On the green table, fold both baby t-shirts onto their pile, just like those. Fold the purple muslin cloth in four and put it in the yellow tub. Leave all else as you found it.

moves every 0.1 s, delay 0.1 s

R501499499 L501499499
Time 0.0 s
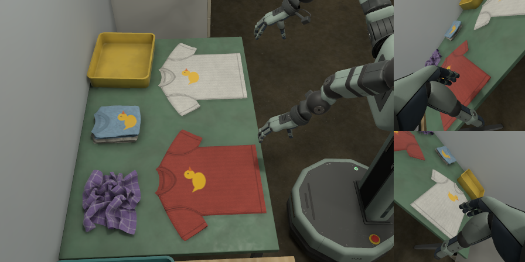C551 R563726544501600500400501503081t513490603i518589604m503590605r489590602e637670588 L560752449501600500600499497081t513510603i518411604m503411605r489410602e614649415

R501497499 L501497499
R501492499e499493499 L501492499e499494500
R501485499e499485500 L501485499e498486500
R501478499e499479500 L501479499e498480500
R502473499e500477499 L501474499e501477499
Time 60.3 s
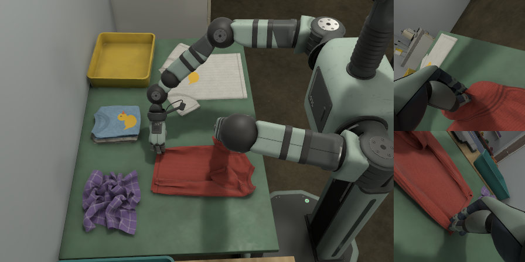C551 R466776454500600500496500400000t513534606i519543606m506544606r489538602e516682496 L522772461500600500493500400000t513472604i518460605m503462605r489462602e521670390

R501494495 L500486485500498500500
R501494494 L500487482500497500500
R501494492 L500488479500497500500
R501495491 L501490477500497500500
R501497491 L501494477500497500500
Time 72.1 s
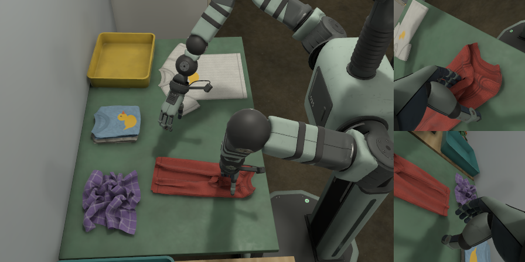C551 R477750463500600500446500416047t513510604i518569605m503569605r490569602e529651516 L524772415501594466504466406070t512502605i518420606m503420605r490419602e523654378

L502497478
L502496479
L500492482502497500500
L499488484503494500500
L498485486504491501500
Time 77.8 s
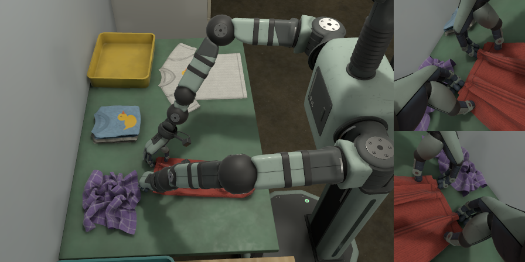C551 R464780442510599488406505466034t512516605i518563606m504563605r490564602e516678493 L462779417511599510588494453034t513484605i518438606m503438605r490436603e520681370

Rt500501500 L502502499
Rm500500501
Rt500502500i500497500m500499501r500498500 Lt500497500i500503500m500501501r500502500
Rt500505500i500494500m500496501r500495500 Lt500494500i500506500m500504501r500506500
Ri500494500m500495500r500495500
R502501500t500505500i500494500m500495500r500494500 Lt500494499i500506499m500505500r500506500
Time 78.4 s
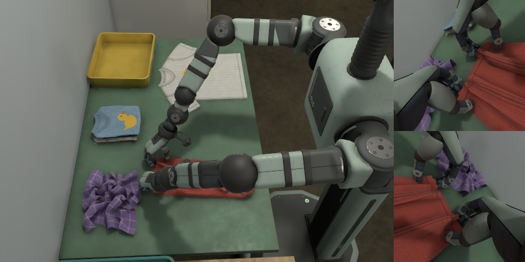C551 R464780442510599488406505466030t513518605i518559606m504561605r490561602e516678493 L462779417511599509588495453029t513481605i518441606m503439605r490440603e520681370

Rt500505500i500494500m500495500r500494500 Lt500494500i500506500m500505500r500506500
Rt500505500i500494500m500495500r500494500 Li500506500m500505500r500506500
Rt500505500i500493500m500495500r500494500 Lt499496500m500505500r500506500
Rt500505500i500493500m500495500r500494500 Lt499494499i500506499m500505500r500506500
Rt500506500i500493500m500495500r500494500 L501502499500500500500t499493499i500506499m500505500r500506500
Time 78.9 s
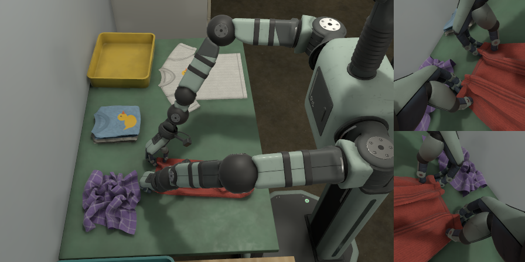C551 R464780443510599488406505466017t513523605i518550606m504554605r490552602e516678493 L462779417511599509588495453016t513476605i518449606m503446605r490449603e520681370

Rt500506500i500493500m500495500r500494500 Li500506500m500505500r500506499
Rt500507500i500492499m500495500r500494500 Lt500494500m500505500r500506499
Rt500508499i500492498m500494500r500494500 Lt500494500i500505500m500505500r500506500
Rt499509499m500494500r500494499 Lt500494500i500507499m500505500r500505500
Rt499504499m500494500r500494499 Lt500498499i499507498m500505500r500505500
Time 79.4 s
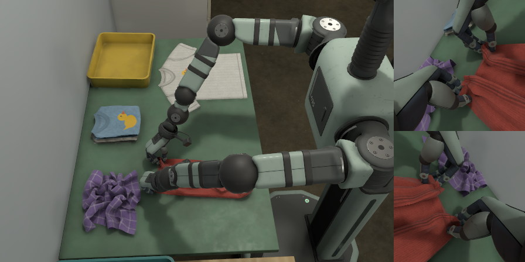C551 R464780442510599488406505466004t513527606i518542605m504547606r489543603e516678493 L462779417511599509588495453006t513472606i518454606m503453605r489457602e520681370

Ri499498499m500493499 Li499508498m500506500
Rm500493499 Li499503499m500506499
Rt501518495i499492497m500496497 Lm500506499
Rt502530488i498486493m501494495 Lt501484495i499507497m500503497
Rt504539481i497481490m501491493 Lt502472489i498514494m501506496
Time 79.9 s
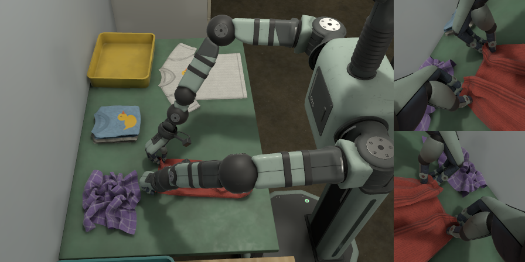C551 R464780442510599488406505466002t513527606i518540605m503543606r489538602e516678493 L462779417511599510588495453004t513474605i518457606m503459606r490461602e520681370

Lt504464482i498519490m501508494
L502502499
Lt503465483i495518491m501511495
hold
Lt504466483i497520490
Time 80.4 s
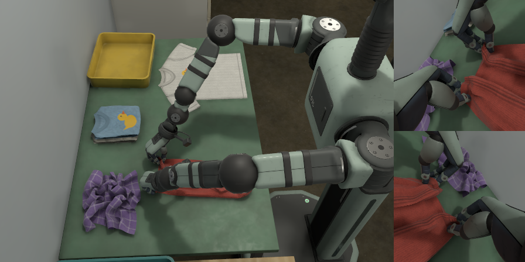C551 R464780442510599488406505466000t514529606i518541605m505543605r489538602e516678493 L462779418511599510588495453000t512470605i518457606m501458606r490461602e520681370

Lt505465482i498521489m503511494
hold
Li497521489
Lm501512493
hold
hold
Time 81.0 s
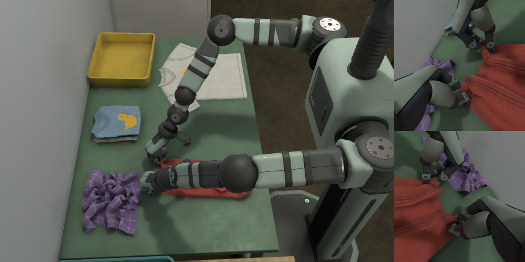C551 R464780442510599488406505466001t514529606i518541605m505543605r489538602e516678493 L462779417511599510588495453000t513470605i518458606m503457606r490461602e520681370

hold
Lm503511494
hold
hold
hold
